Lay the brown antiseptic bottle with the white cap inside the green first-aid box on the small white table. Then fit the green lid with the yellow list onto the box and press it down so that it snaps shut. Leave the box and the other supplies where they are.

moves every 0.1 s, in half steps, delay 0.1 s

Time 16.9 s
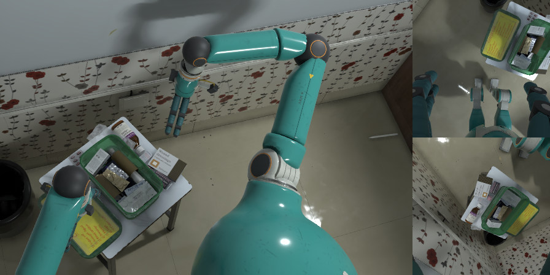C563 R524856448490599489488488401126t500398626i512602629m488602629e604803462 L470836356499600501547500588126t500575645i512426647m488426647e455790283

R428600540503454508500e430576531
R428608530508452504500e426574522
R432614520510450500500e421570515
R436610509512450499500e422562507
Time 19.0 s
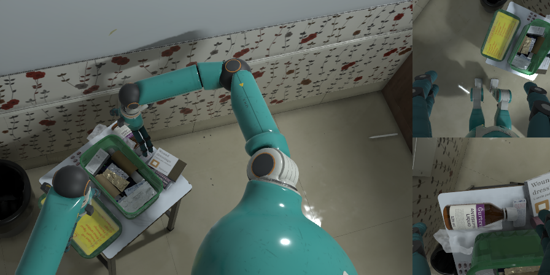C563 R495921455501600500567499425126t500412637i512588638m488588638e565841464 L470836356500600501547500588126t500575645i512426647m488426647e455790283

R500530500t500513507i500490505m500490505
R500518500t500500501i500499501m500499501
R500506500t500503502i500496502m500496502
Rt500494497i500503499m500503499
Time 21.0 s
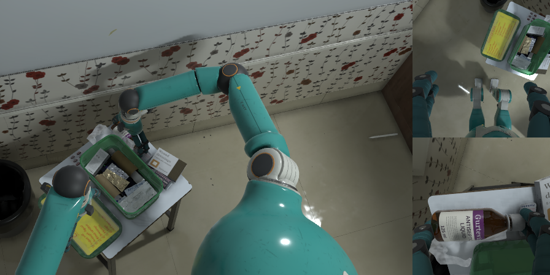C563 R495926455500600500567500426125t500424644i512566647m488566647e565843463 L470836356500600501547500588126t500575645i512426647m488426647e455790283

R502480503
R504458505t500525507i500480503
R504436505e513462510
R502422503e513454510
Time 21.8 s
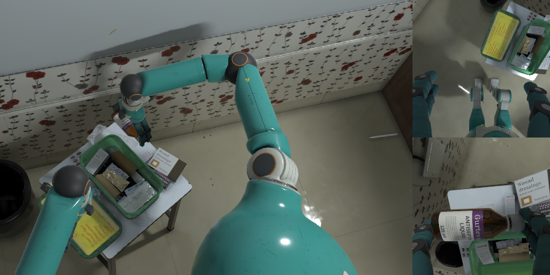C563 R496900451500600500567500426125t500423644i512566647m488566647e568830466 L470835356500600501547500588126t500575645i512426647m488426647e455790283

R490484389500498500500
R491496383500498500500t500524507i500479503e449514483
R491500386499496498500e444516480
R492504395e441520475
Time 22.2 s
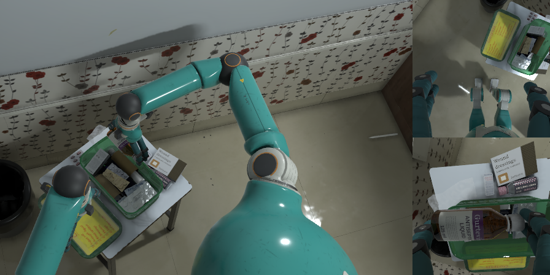C563 R493898429500600500568501427125t500423644i512566647m488566647e557833463 L470835356500600501547500588126t500575645i512426647m488426647e455790283

R496520425
R497534460
R498524484
hold
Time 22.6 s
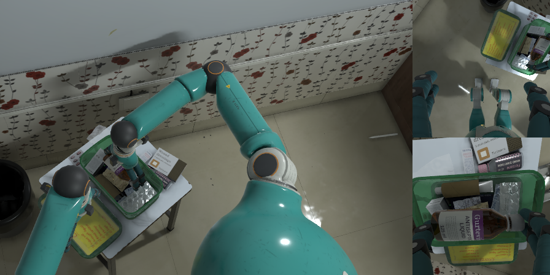C563 R492903415500600500569500427125t500423644i512566647m488566647e551838460 L470836356500600501547500588126t500575645i512426647m488426647e455790283

R502500499
Rm500478503
hold
hold
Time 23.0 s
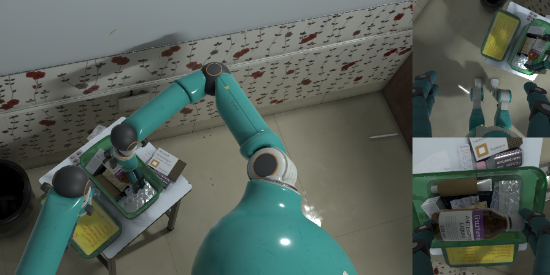C563 R492903415500600500569500427125t500423644i512566647m488566647e551838460 L470835356500600501547500588126t500575645i512426647m488426647e455790283

Rt500523507
hold
hold
hold
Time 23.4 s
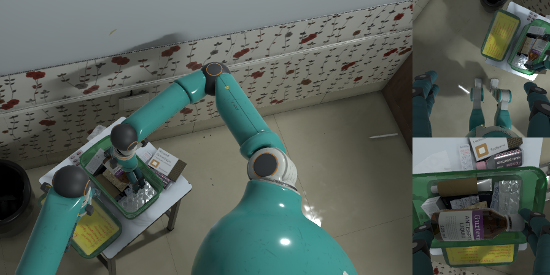C563 R492903415500600500569500427125t500423644i512566647m488566647e551838460 L470836356500600501547500588126t500575645i512426647m488426647e455790283

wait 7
Rt500523507
hold
hold
Rt500522507
hold
Ri500479503
Rm500478503
R500516500
R502542499
R503554498
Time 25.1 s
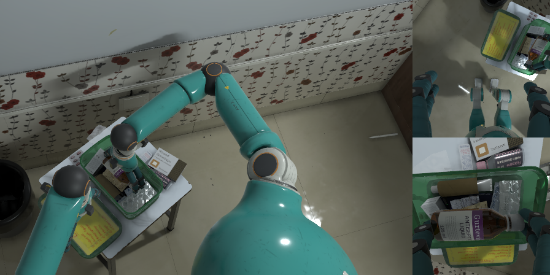C563 R492906415500600500569500427126t500423644i512565647m488566647e551840459 L470835356500600501547500588126t500575645i512426647m488426647e455790283

R502550499
R500540500
R502532499
R502520499
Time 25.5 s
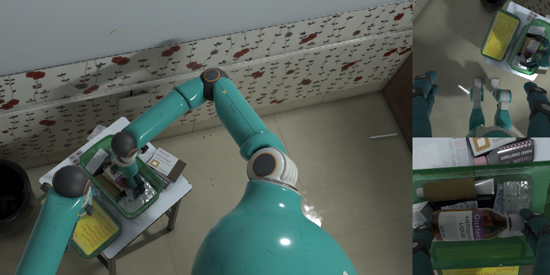C563 R493916415500600500569500427126t500423644i512565647m488566647e551845458 L470836356500600501547500588126t500575645i512426647m488426647e455790283

hold
hold
Rt500522507
Ri500479503
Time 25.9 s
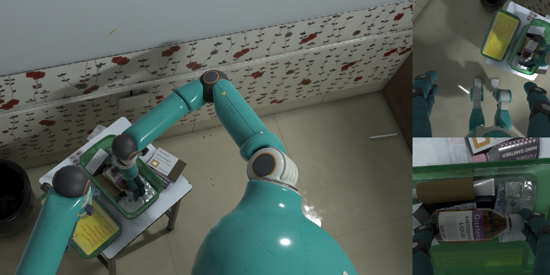C563 R493918415500600500569500427126t500423644i512565647m488566647e551845458 L470835356500600501547500588126t500575645i512426647m488426647e455790283

hold
hold
Rt500520506i500480503
Rt500510504i500490502m500490502
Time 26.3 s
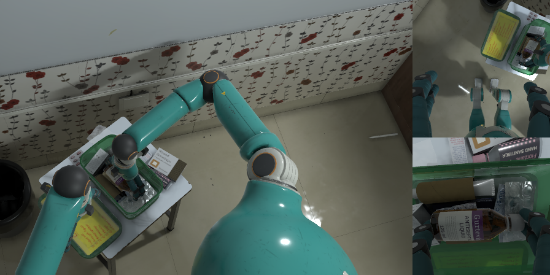C563 R493918415500600500569500427126t500422644i512565647m488566647e551845458 L470836356500600501547500588126t500575645i512426647m488426647e455790283

Rt500499500i500501500m500501500
Rt500499500i500502500m500502500
Rt500498499i500503500m500503500
Rt500497498i500503500m500503500
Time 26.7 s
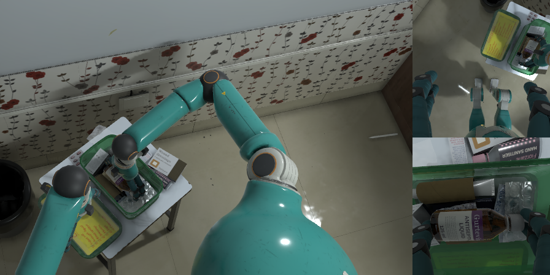C563 R493918415500600500569500427126t500420643i512568647m488568647e551845458 L470836356500600501547500588126t500575645i512426647m488426647e455790283

Rt500493495i500511497m500511497
Rt500496497m500511497
Rt500501500i500508497m500508497
Ri500504498
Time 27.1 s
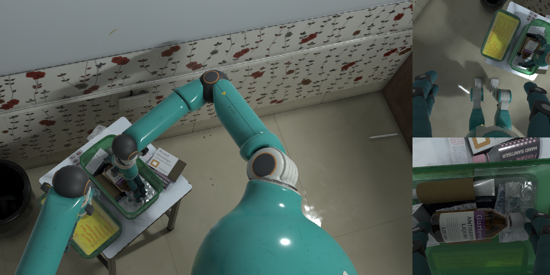C563 R493918415500600500569500427126t500415640i512577645m488578644e551845458 L470836356500600501547500588126t500575645i512426647m488426647e455790283

Rt500503502
hold
Rt500501501
hold
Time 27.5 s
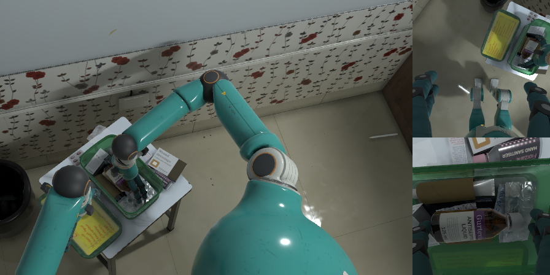C563 R493918415500600500569500427126t500418642i512580643m488580643e551845458 L470836356500600501547500588126t500575645i512426647m488426647e455790283

hold
R498472501t500496497i500505497m500505497
R497442500t500489492i500511492m500512492
R494420495500506500500
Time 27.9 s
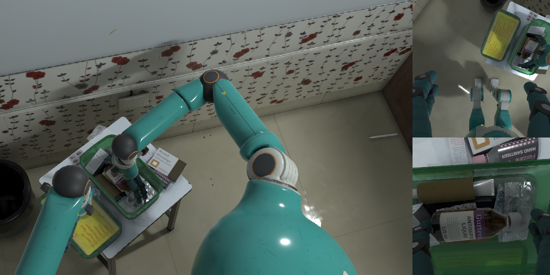C563 R492913415500600500569500427126t500417641i512582642m488582642e551843459 L470836356500600501547500588126t500575645i512426647m488426647e455790283

R486418488500518500500e482460499
R468446472500544500500
R450482458499566498500m500501499
R442500451499576498500
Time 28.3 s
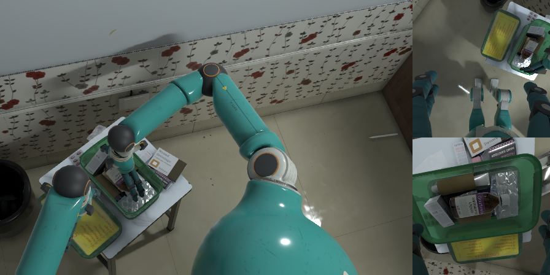C563 R487900410500600500550500413126t500408634i512591635m488591636e544839456 L470835356499600501547500588126t500575645i512426647m488426647e455790283

R439502451500578500500
R441500449500578500500
R441500449500578500500
R442502451500576500500e446506446
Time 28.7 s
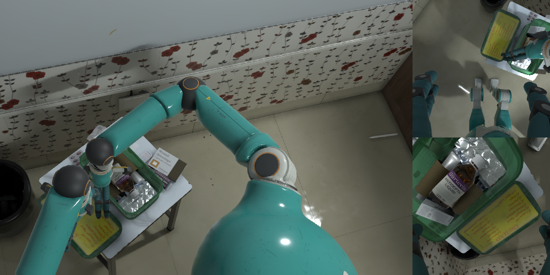C563 R474900400500600500494500400126t500407634i512591635m488591635e531843445 L470835356499600501547500588126t500575645i512426647m488426647e455790283

R442502451500576500500
R443504453500576500500
R448508455500570500500
R464526470500548500500
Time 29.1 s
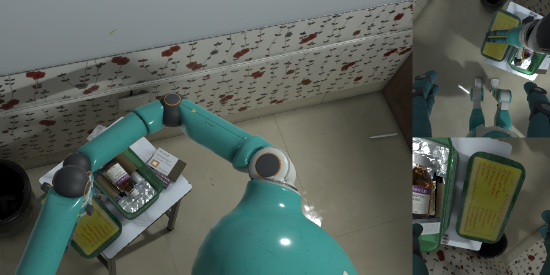C563 R461901389501600500441500420126t500407634i512591635m488591635e520845432 L470835356499600501547500588126t500575645i512426647m488426647e455790283

R481540485500524503500
R494530495500508503500
hold
R502500499500500500500
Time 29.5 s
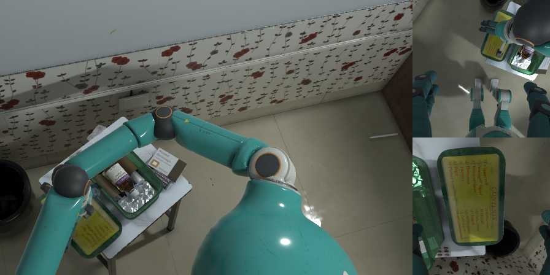C563 R457907386500600500428500431126t500408634i512591635m488591635e519848428 L470836356500600501547500588126t500575645i512426647m488426647e455790283

hold
R500504500
R500526500
R501548502502500499500
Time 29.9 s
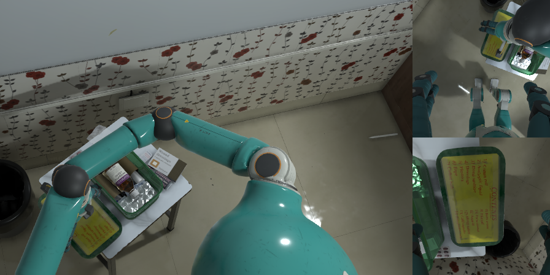C563 R458909386500600500428500431126t500408634i512591635m488591635e519849428 L470835356499600501547500588126t500575645i512426647m488426647e455790283

R502560503
R506560505502500499500
R508556507
R508552507e507518500
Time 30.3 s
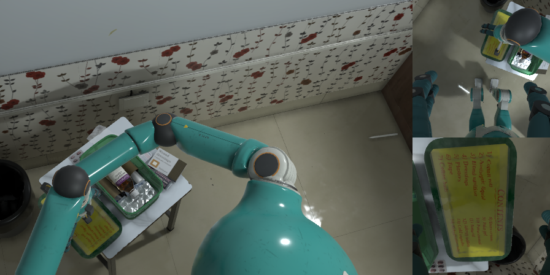C563 R459922387501600501428502431126t500408634i512591635m488591635e520855426 L470836356500600501547500588126t500575645i512426647m488426647e455790283

R505542506
R505532506
R504524502
R502520503
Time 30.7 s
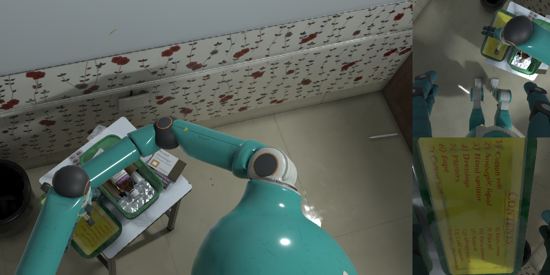C563 R460929388501600501428502431126t500408634i512591635m488591635e522858426 L470835356500600501547500588126t500575645i512426647m488426647e455790283

hold
R501504502
hold
R500500500
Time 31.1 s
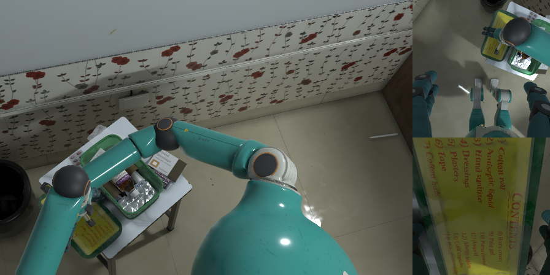C563 R460931389501600501428502431126t500408634i512591635m488591635e522858426 L470835356500600501547500588126t500575645i512426647m488426647e455790283

hold
Rt500504503i500497502m500495503
R501502502t500511508i500489508m500488508
hold
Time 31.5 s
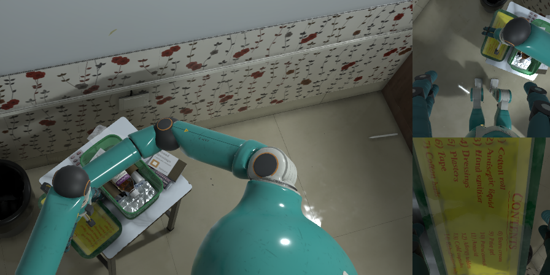C563 R460931389501600501428502431126t500411637i512588637m488587638e522859426 L470835356500600501547500588126t500575645i512426647m488426647e455790283

R501502502t500502501i500501500m500499500
Rt500509504i500496501m500494502
Rt500517507i500490504m500488505
Rt500522508i500484506m500483507
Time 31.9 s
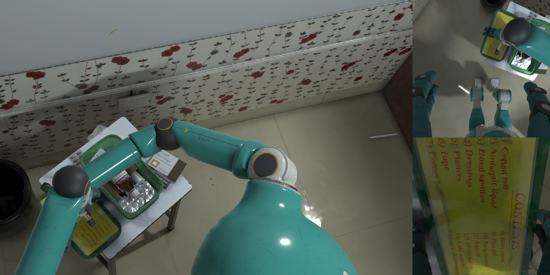C563 R460931389501600502428502431126t500415639i512584640m488584640e522859426 L470835356500600501547500588126t500575645i512426647m488426647e455790283

Rt500521508
Rt500521508i500485506m500483507
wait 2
R500484500
R499462498
R498442497
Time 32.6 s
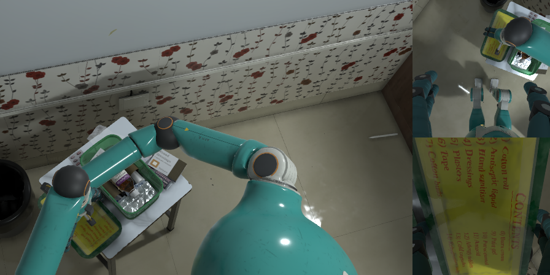C563 R460927389501600501428502431126t500416640i512584640m488584640e522857427 L470836356500600501547500588126t500575645i512426647m488426647e455790283

R498430497
R496420498
R500416500
R511414511e501456527
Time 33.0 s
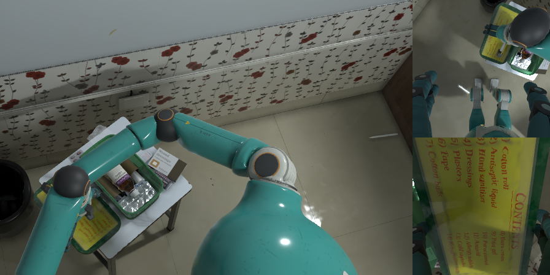C563 R460911388501600501428501431126t500416640i512584640m488584640e521850430 L470836356500600501547500588126t500575645i512426647m488426647e455790283

R526422528497500500500e516458543
R549454551
R568486572497500500500
R576504583494500499500
